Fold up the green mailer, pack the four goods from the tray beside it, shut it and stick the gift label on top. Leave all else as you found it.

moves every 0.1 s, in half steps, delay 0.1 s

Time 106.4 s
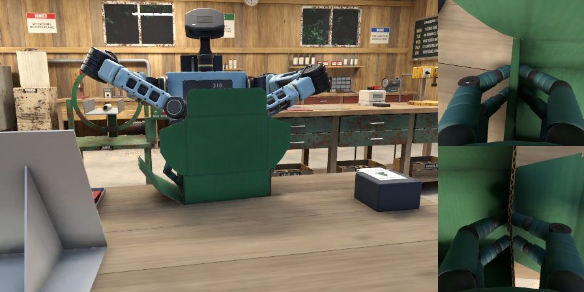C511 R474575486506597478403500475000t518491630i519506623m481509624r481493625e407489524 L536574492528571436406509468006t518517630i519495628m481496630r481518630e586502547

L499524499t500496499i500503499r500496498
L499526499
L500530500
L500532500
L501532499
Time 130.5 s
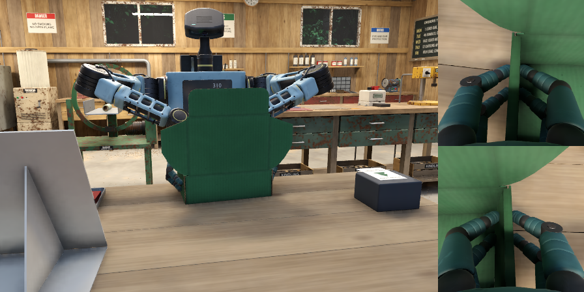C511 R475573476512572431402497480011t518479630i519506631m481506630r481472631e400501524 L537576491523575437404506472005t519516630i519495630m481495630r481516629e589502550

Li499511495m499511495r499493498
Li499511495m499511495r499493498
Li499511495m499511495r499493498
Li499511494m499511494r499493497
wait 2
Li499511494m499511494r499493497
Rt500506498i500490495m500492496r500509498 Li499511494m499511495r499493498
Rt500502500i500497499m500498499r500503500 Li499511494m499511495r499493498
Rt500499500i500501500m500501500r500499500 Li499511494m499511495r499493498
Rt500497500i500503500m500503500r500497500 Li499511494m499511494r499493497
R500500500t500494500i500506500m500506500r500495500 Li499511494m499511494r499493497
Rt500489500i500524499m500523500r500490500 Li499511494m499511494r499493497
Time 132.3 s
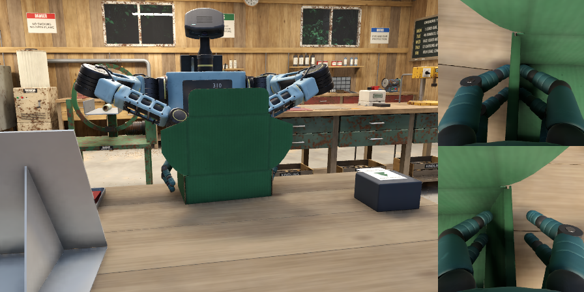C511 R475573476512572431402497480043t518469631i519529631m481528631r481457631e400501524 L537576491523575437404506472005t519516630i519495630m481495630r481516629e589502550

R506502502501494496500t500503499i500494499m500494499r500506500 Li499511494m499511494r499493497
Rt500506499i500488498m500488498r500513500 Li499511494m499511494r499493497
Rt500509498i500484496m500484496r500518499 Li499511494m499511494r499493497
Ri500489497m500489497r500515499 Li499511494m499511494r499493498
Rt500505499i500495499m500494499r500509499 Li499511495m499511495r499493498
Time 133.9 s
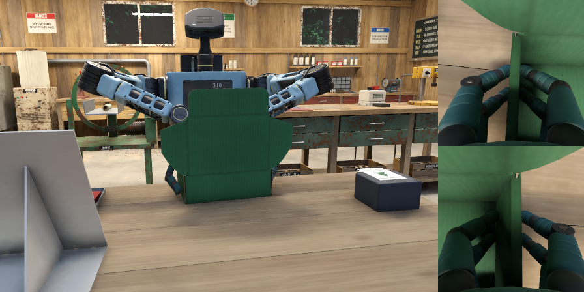C511 R476577478507586449403494477026t519477631i519519630m481519631r481469631e404499522 L537576491523575437404506472005t519516630i519495630m481495630r481517629e589502550

R499502501t500497500r500502500 Li498511495m498510495r498493498
Rt500501500 Li498511494m498511495r498493498
Rt500503500 Li498511494m498511495r498493498
R500500500500500500500 L500500500500500500500i498511494m498511495r498493498
Rr500503501 Li498511494m498511494r498493497
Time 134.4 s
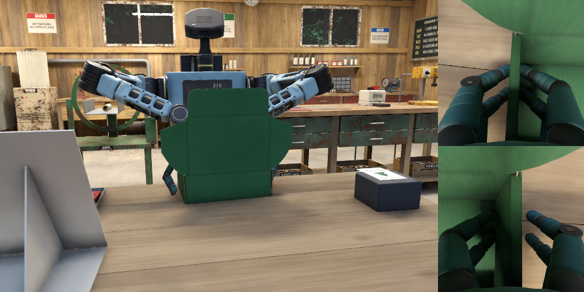C511 R476577478507587451403495477042t519470631i519528631m481529631r481469631e404499522 L537576491523574437404506472005t519516630i519495630m481495630r481517629e589502550

Li498511494m498511494r498493497
Rr500503501 Li498511494m498511494r498493497
Li498511494m498510494r498493497
Li498511494m498510494r498493497
R499502501 L503502500491498498500i498511494m498510494r498493497
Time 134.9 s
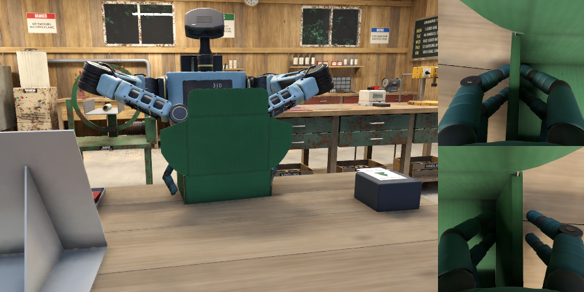C511 R476577478508587451403495477041t519471631i519528631m481529631r481471632e404499523 L536576491522575438404506472005t519516630i519495630m481495630r481517629e589502550

R499502504497500500500r500503499 L503504500487498497500i498511494m498510495r498493498
L503504500486498495500i498511494m498510495r498493498
Li498511494m498510495r498493498
L504506498i498511495m498510495r498493498
Li498511494m498510495r498493497
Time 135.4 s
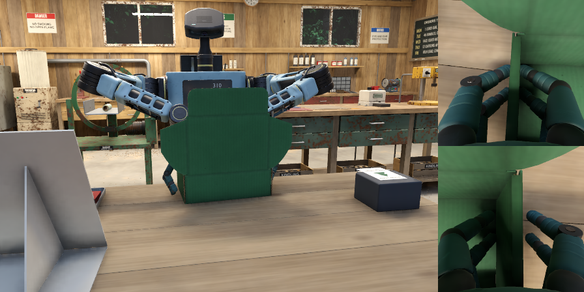C511 R476577479508586450403496477041t519471631i519528631m481529631r481471631e403499523 L536576491523574437404506472005t519516631i519495630m481495630r481517629e589502550

Li498511494m498510495r498493497
R499502501 Li498511494m498510495r498493497
Rt500505500i500495500m500495500r500501500 Lt501486495i498517490m498516491r498486495
Lt501479490i499526482m499526483r498476488
Rt500505500i500495500r500501500 Lt500478489i499528480m499528481r498474487
Rt500505500i500495500m500496500 Li499528480m499527481r498475487
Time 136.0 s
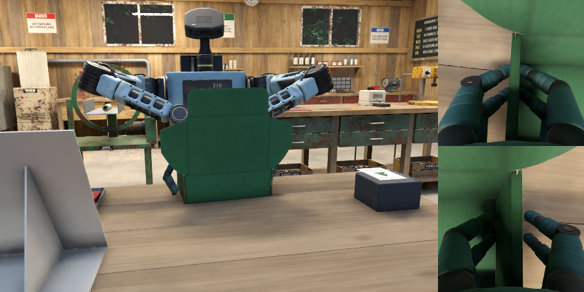C511 R476577478508586450403496477033t519475631i519525631m481525631r481471631e403499523 L536576491523574437404506472004t519516630i519496630m481496630r481516629e589502550

Rt500505500i500495500m500496500r500501500 Li499528480m499527481r498475487
Rt499500500i500495500m500496500 Li499528480m499527481r498475487
Rt500499500i500495500m500496500 Li499528480m499527481r498475487
Ri500495500m500496500 Li499528480m499527481r498475487
Ri500495500m500496500 Li499528480m499527481r498475487
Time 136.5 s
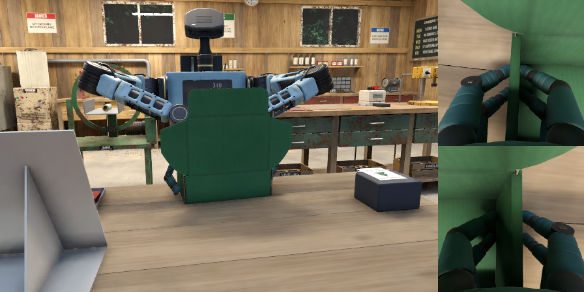C511 R476577478508586450403496477025t518477631i519518631m481520631r481471631e403499523 L536576491523574437404506472004t519515630i519496630m481496630r481515629e589502550

Ri500495500m500496500 Li499528480m499527481r498475487
Ri500495500m500496500 Li499528480m498527481r498475487
Ri500495500m500496500 Li499528480m498527481r498475487
Ri500500499m500496500 Li498528480m498527481r498475487
Ri500501500m500496501r500501500 Li498528480m498527481r498475487
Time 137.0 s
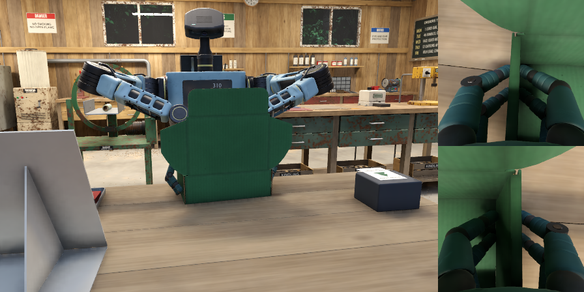C511 R476577478508586450403496477021t519476631i519513632m481515631r481470631e403499523 L536576491523574437404506472004t519515630i519496630m481496630r481515629e589502550

Rm500496501 Li498528480m498527481r498475487
Rm500495500 Li498528480m498527481r498475487
Rt500507498i500490496m500491496r500510498 Li498528480m498527481r498475487
Rt500516494i500477489m500479488r500524493 Li498528480m498527481r498475487
Rt500524490i500468480m500469479r500536485 Li498528480m498527481r498475487
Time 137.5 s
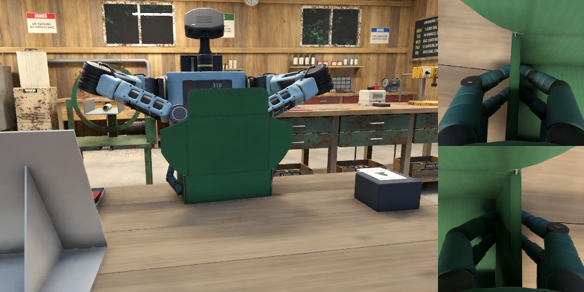C511 R476577478508587450403495477018t519478631i519513631m481511631r481471631e403499523 L536576491523574437404506472004t519515630i519496630m481496630r481515629e589502550

Ri500469480m500469479r500535485 Li498528480m498527481r498475487
Rt500517492r500527488 Li498528480m498527481r498475487
Rt500513495i500475484m500474483r500516493 Li498528480m498528481r498476487
R507496504 Li498528480m498527481r498476487
Li498528480m498528481r498476487
R506496505t500513494 Li498528480m498528481r498476487
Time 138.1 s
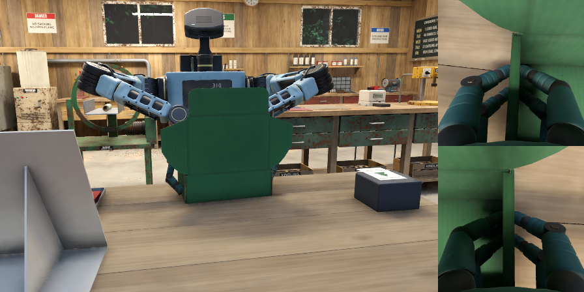C511 R475578478507586450403495477003t519487628i519506628m481505628r481485627e403499523 L537576491523574437404506472004t519515630i519496630m481496630r481515629e589502550

R504496504500500497500 Li498528480m498528481r498476487
R504496504500500494500 Li498528480m498528481r498476487
R504496504501500493500 Li498528480m498528481r498476487
R504496504501498493500 Li498528480m498528481r498476487
R504496504501498493500 Li498528480m498528481r498476487
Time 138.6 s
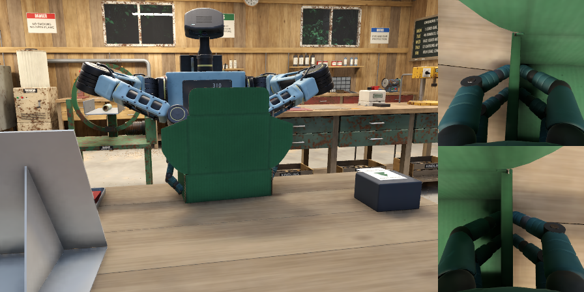C511 R475577478509586451403497477003t519486628i519505628m481505628r481485628e402499523 L537575491523574437404506472003t519515630i519496630m481496630r481515629e589502550

R506496502501500493500 Li498528480m498528481r498476487
R506496502502500491500 Lt501479490i498528480m498528481r498476487
R504496504502500491500 Li498528479m498528480r498476487
R504498504502500491500 Li498528479m498528480r498476487
R504498504500500492500i500477486m500474482 Li498528480m498528481r498476487
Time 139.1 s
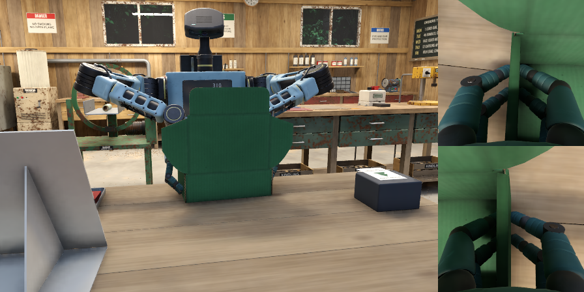C511 R475577478513587452403502476003t519485628i519505628m481505628r481485628e400500524 L537575491523574437404506472003t519515630i519496630m481496630r481515629e589502550

R506498502500500492500 Li498528480m498528481r498476487
R506496502502500491500 Li498528479m498528480r498476487
R506496502502500491500 Li498528479m498528480r498476487
R507496504502500491500 Li498528479m498528480r498476487
R506498505502500491500 Lt500479490i498528479m498528481r498476487
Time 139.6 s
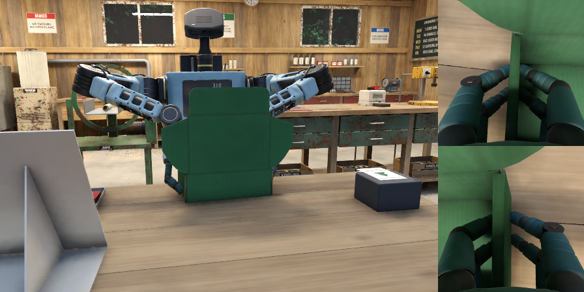C511 R475577478517586453403507476003t519485629i519504628m481505628r481485628e398501525 L537575491523574437404506472003t519515630i519496630m481496630r481515629e589502550

R506498505501502493500 Li498528479m498528481r498476487
Li498528479m498528480r498476487
Rt500516493i500479487 Li498528479m498528480r498476487
Li498528479m498528480r498476487
R507496504500500497500 Li498528479m498528480r498476487
Li498528479m498528480r498476487
Li498528479m498528480r498476487
Rt500515494i500481488m500476484r500515494 Lt500480491i498527481m498526482r498477489
R507498504497500500500t500510496i500488493m500482489r500507497 Lt500485494i498521487m498520488r498484493
R506496502495500503500t500507498i500493497m500487493r500502500 Lt500488496i498516491m498515492r498489496
